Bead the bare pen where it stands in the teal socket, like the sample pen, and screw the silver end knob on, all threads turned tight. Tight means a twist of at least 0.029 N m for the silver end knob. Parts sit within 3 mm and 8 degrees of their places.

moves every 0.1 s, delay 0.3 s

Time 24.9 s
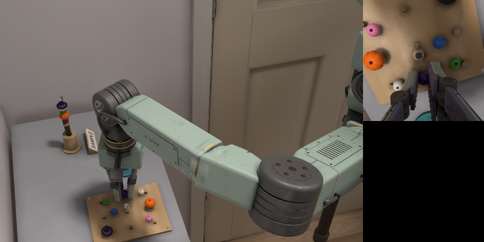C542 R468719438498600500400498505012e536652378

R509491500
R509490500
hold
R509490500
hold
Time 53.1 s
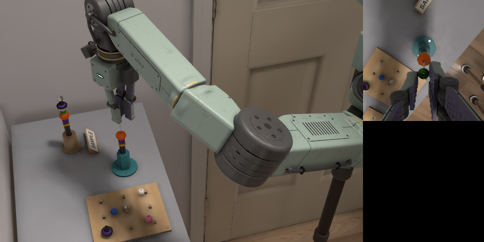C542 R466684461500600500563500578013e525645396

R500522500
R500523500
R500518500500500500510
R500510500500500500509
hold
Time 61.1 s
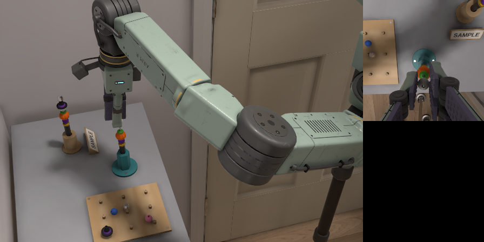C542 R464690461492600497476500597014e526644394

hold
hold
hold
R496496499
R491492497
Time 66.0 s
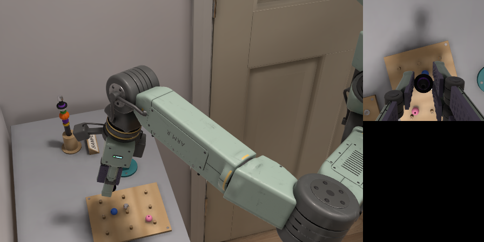C542 R463697431474597499499501600022e545651372

R508473543500502499500e475500522
R507483540e477498522
R506493535500501500500
R505498527
R503501516
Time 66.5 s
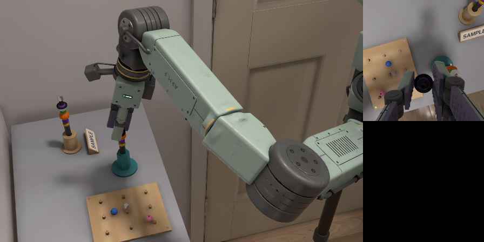C542 R467683453475597500501500600022e534646383

R501501507
hold
hold
hold
hold
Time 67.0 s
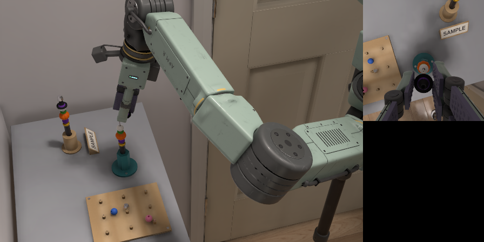C542 R468683462474597500502500600022e531645387

R495501500
R490502500
R490503500
R494503500
R497503500
R499504501
R500505501
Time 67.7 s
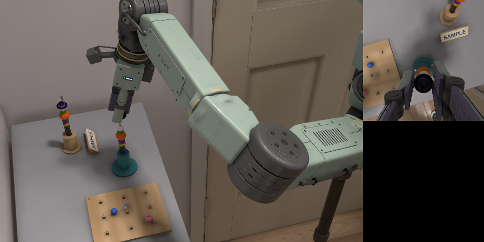C542 R465684462474597500502500600022e530645389

R500506500
R500508499
R500511500
R500511500
R500508500500500500510
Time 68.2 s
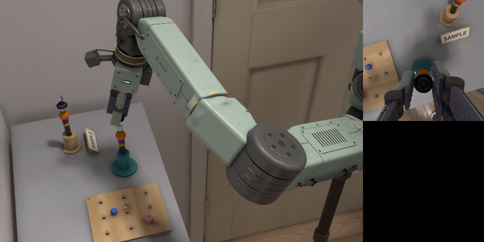C542 R464686462474597500502500600022e530647388

R500504500
hold
hold
hold
hold
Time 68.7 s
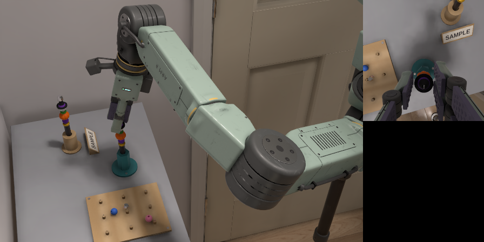C542 R464690462474597500502500600032e529648388

R495498500
R489497500500499500500
R479496498500495499500
R472496494500489499485
R483504488500478497500
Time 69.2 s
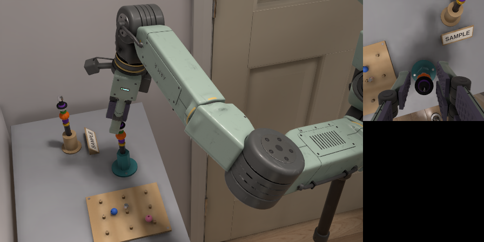C542 R462689462474597500501500600032e528648389

R498513482501466496500
R509519478502460495500
R512521476503459495500e505503492
R512521476503459495500e505506490
R512520476504459496500
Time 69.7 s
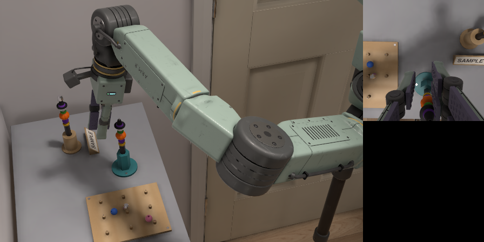C542 R457693455482598492457500590018e526646392

R512520476504459497500
R512521475505458497500
R512521476506459498500
R512520477506460499500
R511518479505464499500
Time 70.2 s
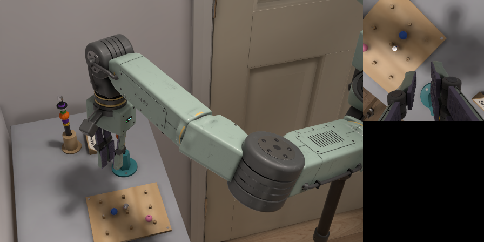C542 R463704442496600491407500537017e531649385

R510515482504470499500
R507510487503479500500
R504506492502487500500
R501503496501493500500
hold
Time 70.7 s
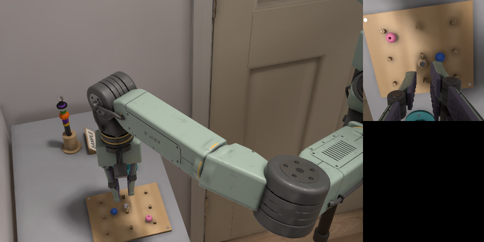C542 R469713432500600499402500479017e539651376

hold
R500504500
R500509500
R500515499
R500518499
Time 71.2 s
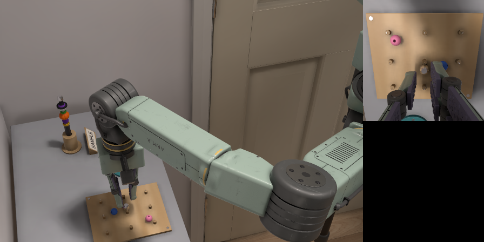C542 R469714431500600500404500473018e540652375

R500515499
R500509500
R500504500
hold
hold
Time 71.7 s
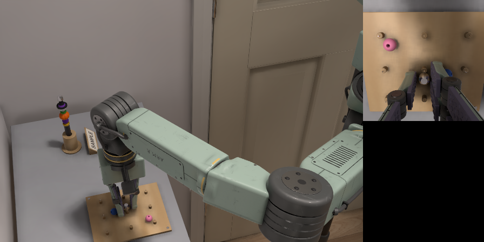C542 R469721431500600500404500473017e539655375

R500499500500500500496
hold
R499500500500500500491
hold
hold
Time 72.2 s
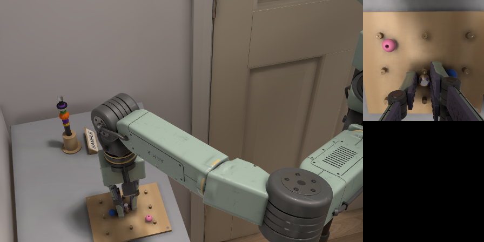C542 R469721431500600500404500473014e539655375

hold
hold
hold
hold
hold
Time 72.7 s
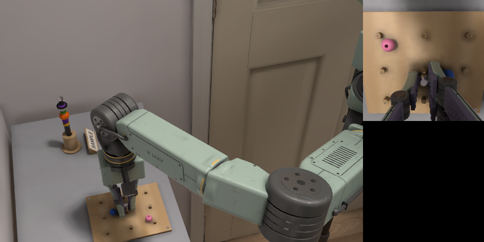C542 R469721431500600500404500473011e539655375

hold
hold
hold
hold
hold
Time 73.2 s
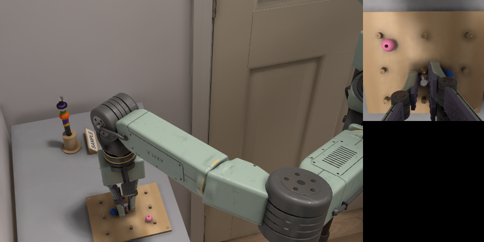C542 R469721431500600500404500473011e539655375

hold
hold
hold
hold
hold
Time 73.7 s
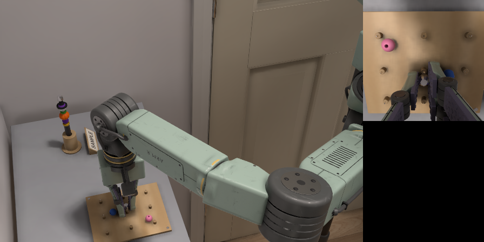C542 R469721431500600500404500473011e539655375

R500496500e501501499
R500489500e501499500
R500479500
R500469500
R499458503
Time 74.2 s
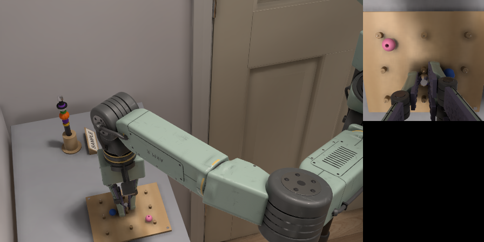C542 R469718431500600500404500473011e539655375

R499453506
R499450514500499500500
R498452521
R496457530500498500500
R495464536500498500500
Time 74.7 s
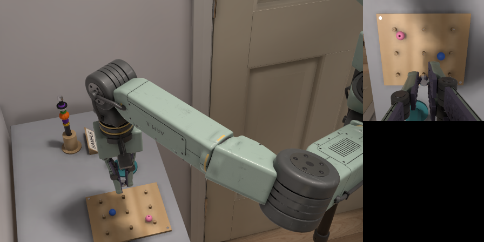C542 R468698433500600500404500473011e540645379

R495473541500497500500
R495481543
R495492541500498500500e481497526
R496501536
R497505524
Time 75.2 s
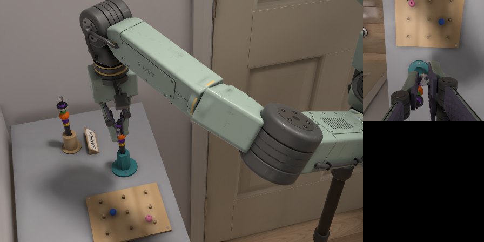C542 R466681452500600500405500469011e532636393

R498504514
R499503506
hold
hold
hold
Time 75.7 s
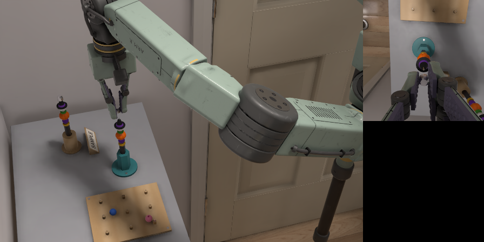C542 R465682464500600500405500468011e527636400

hold
hold
hold
hold
hold
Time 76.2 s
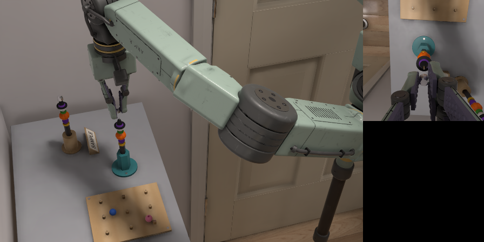C542 R465682464500600500405500468011e527636400

hold
hold
hold
hold
hold
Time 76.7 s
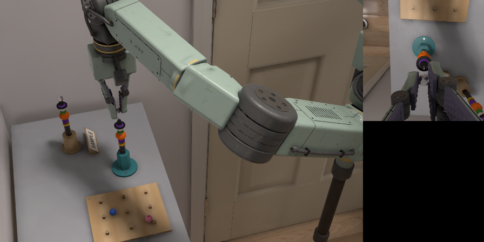C542 R465682464500600500405500468011e527636400

hold
R501500497
R502501493
R502502493
R501503496
R500503498
R500504499
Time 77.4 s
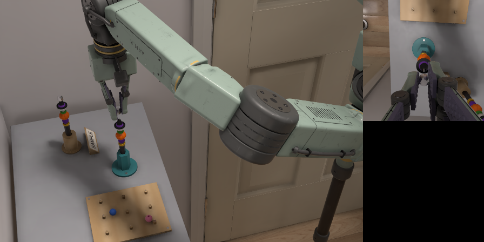C542 R465682462500600500405500468011e528636399

R500504500
R500504500
R500503500
R500502500
R500501500
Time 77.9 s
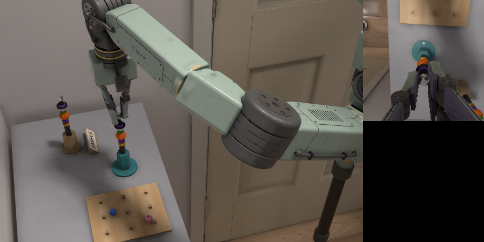C542 R465684461500600500405500468011e528637398

hold
hold
hold
R499500501500504500500
R499500501500522500500
R500500501500543500500
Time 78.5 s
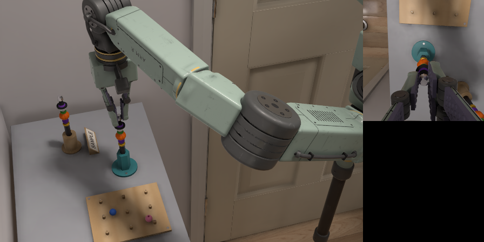C542 R465685461500600500405500468011e528637398

R500500500500554500500
R500500500500556500500
R500500500500556500500
R500500500500556501500e493517498
R500501500500557500500
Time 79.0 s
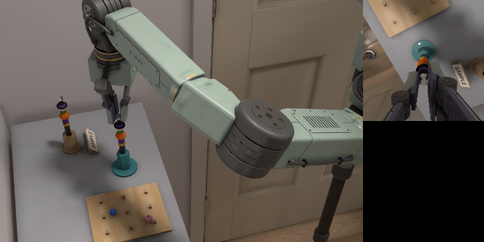C542 R465685462500600500407500538011e525643397

R500501500500556500500
R500500500500557500500
R500500500500556500500e498504500
R500500500500556500500e500499500
R500500500500557500500
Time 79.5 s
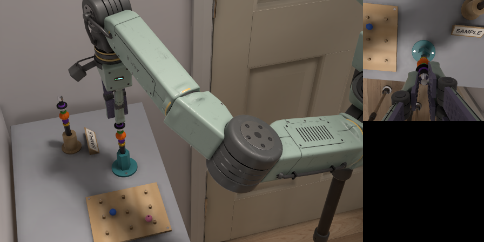C542 R465685462500600500484500599011e522650396

R500500500500556500500e500500500
R500500500500557500500e501498500
R500500500500556500500
R500500500500557500500e500500500
R500500500500556500500e501497500
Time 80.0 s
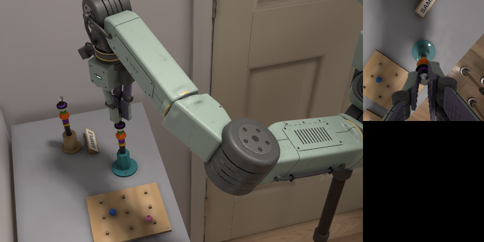C542 R465685462500600500575500566011e522650397

R500500500500557500500
R500500500500556500500e500501500
R500500500499556500500e502496500
R500500499499555500500
R500500500500556500500e499501500
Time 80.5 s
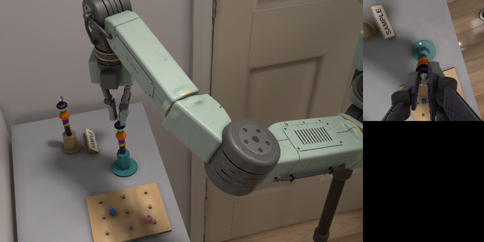C542 R465685462500600500595500470011e522651397

R500500500500556500500e501498500
R500500500500556500500
R500500500499556500500e500499501
R500500500499556500500e500498501
R500500500499556500500
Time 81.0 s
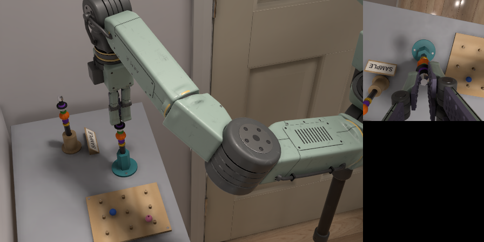C542 R465685462500600500525500403011e522651396

R500500500500553500500
R500500500500534500500
hold
R500500500500502500500
hold
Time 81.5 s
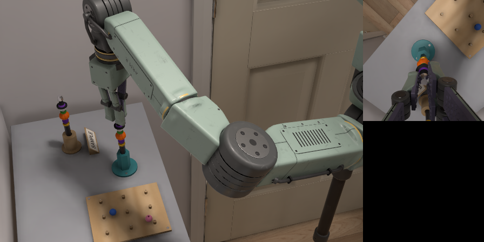C542 R465685462500600500439500421010e521653397

R500500500500497500508
R500500500500478500500
R500500500500456500500
R500500500500445500500e507485499
R500499500500443500500
R500499499500443500500
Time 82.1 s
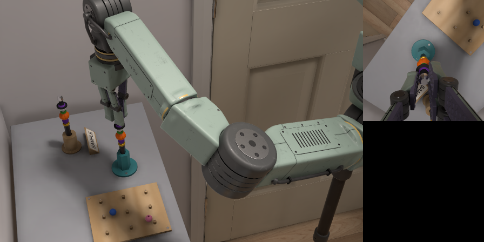C542 R465685462500600500456500410018e521651397

R500500500501443500500
R500500500501442500500
R500500500500444500500
R500500500500443500500e504492501
R500500500500443500500e502497500
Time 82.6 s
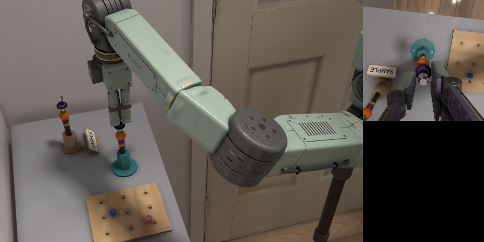C542 R465685462500600500563500422019e525644397

R500500500500444500500e501498500
R500500500500444500500e500501499
R500500500500442500500
R500500500500443500500e500502499
R500499500500443501500
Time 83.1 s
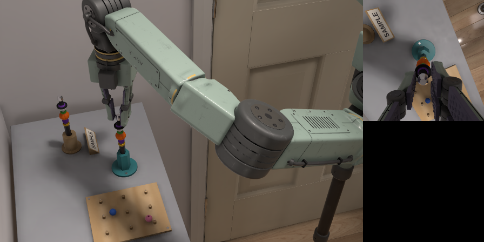C542 R465685462500600500599500513019e526641397

R500501500500442500500e499503499
R500500500500442500500e499503499
R500500500500443500500
R500500500500444500500e500500500
R500499500500444500500
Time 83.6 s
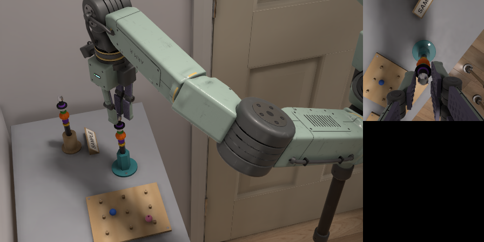C542 R465685462500600500548500588019e526642397

R499501500500444500500e499504499
R500500499500443500500
R500500500500443500500e500502499
R500499500500443500500e500501499
R500500500500443500500e498505499
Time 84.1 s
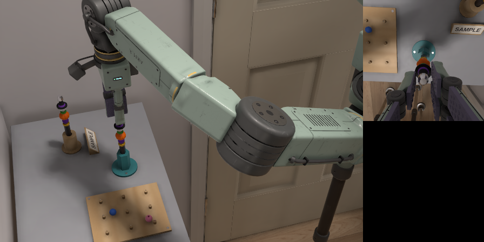C542 R465685462500600500450500587019e526641397

R500500500500443500500e499503499
R500500500500444500500
R500500501500448500500
R500500500500465500500
hold
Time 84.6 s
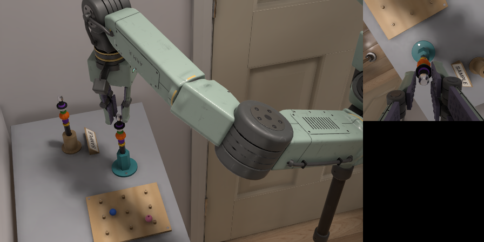C542 R465685462500600500400500503019e526641397

R500500499500498500500
hold
R500500500500500500489
hold
hold
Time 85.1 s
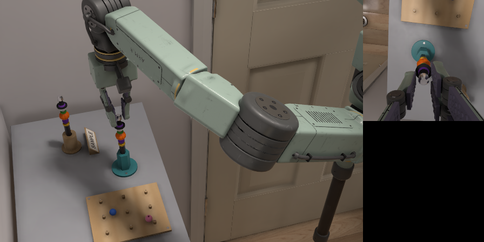C542 R465685462500600500407500462019e527638398

hold
R500500500500504500500
R500500500500523500500
R500500500500544500500
R500500500500555500500
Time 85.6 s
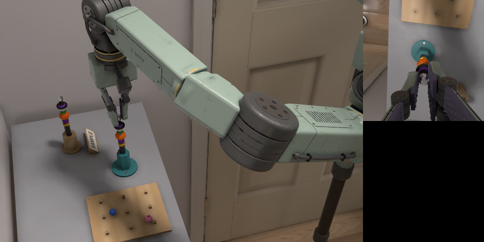C542 R465685462500600500407500463011e527638398

R500500500500556500500e492517498
R500500500500556500500
R500500500500557500500
R500500500500558500500
R500500501500558500500
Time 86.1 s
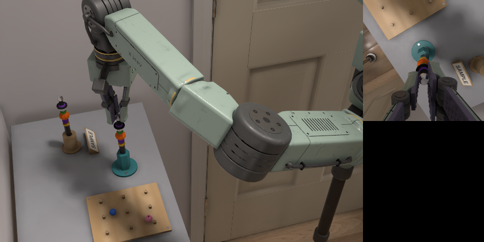C542 R465685462500600500409500542011e524646397

R500500501500558500500
R500500500500557500500e500502499
R500500500500557500500
R500500500500556500500e500502499
R500500500500558500500e501498500
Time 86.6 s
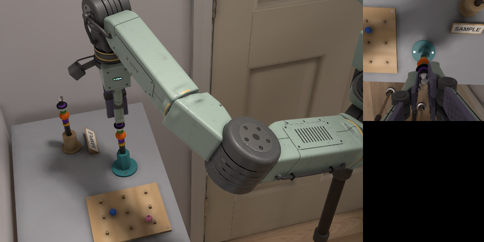C542 R465685462500600500491500600011e522650397

R500500500500558500500
R500500500500556500500e499503500
R500500500500556500500e502497499
R500500500500556500500
R500500500500558500500e499503500
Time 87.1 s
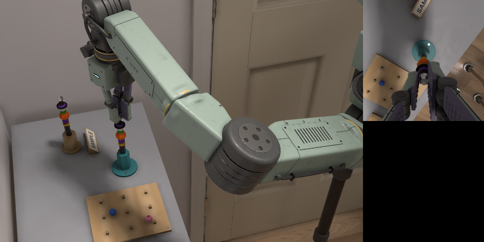C542 R465685462500600500581500559011e521651397

R500500500500558500500e501498500
R500500500500557500500
R501500500500556500500e499502500
R500500500500557500500e501497500
R500500500500557500500
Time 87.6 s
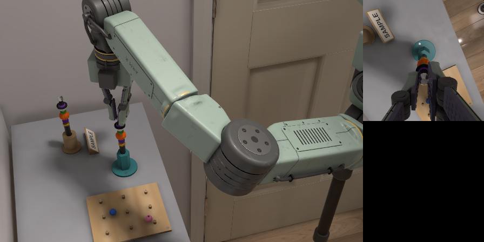C542 R465685462500600500593500462011e522651397

R500500499499558500500e499503500
R500500500499557500500e501497501
R500500500500557500500
R500500500500557500500
R500500500500553500500
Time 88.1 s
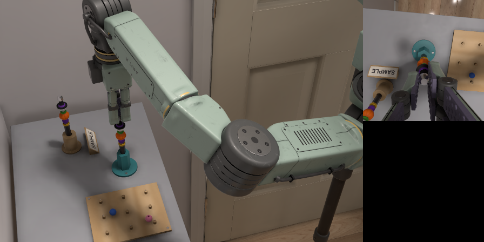C542 R465685462500600500515500401011e522651397

R500500500500533500500
R500500500500513500500
hold
hold
R500500500500500500510
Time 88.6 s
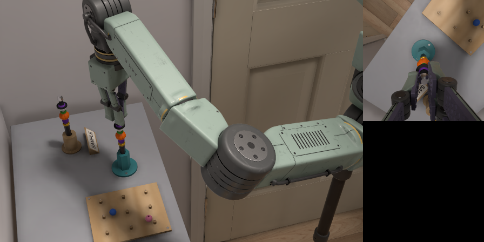C542 R465685462500600500438500421011e520654397

R500500500500500500508
hold
R500501500
R500501500500496500500
R500500500500477500500
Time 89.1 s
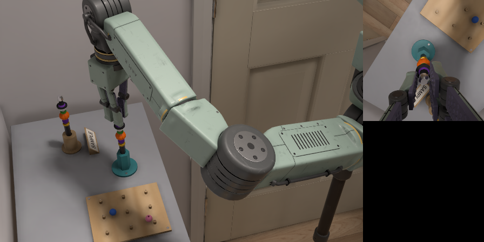C542 R465685462500600500438500422019e520654397

R500499500500457500500
R500500500500445500500
R500501500500443500500
R500500500500443500500
R500500500500443500500
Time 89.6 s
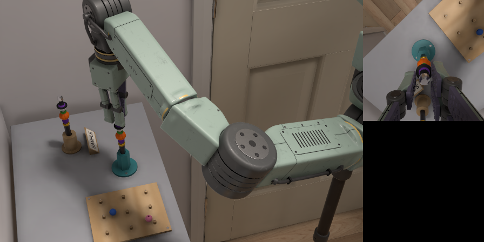C542 R465685462500600500485500401019e521651397

R500499500500443500500e508483501
R500500500500443500500
R500500500500443500500
R500500500501442500500e504493500
R500499499501444501500e501498499
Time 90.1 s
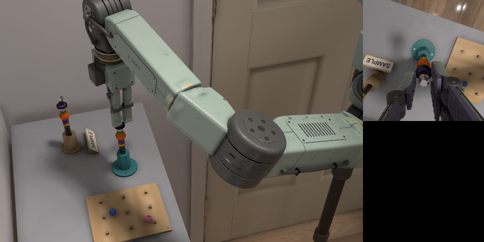C542 R465685462500600499570500428019e525643397

R500500499500444500500e501498499
R500500500500443500500e499501500
R500500501500443500500e500501500
R500501500500443500500e499504499
R500500500500442500500
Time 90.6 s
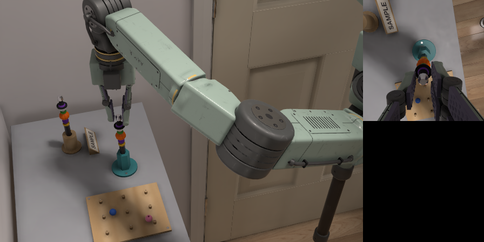C542 R465685462500600500597500523019e526641397

R500500500500443500500e499503499
R500499500500443500500
R500501500500444500500e500502499
R500499500500442500500e500501499
R500500500500443500500e501500499
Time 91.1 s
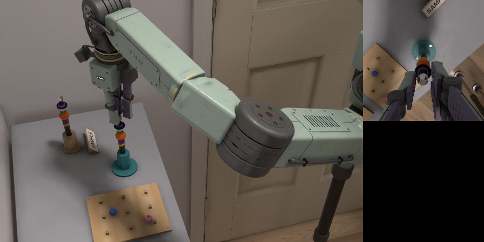C542 R465685462500600500530500595019e526642397

R500500500500444500500e500501499
R500500500500444500500
R500500500500442500500e500502499
R500500500500443500500e500501500
R500501500500443500500
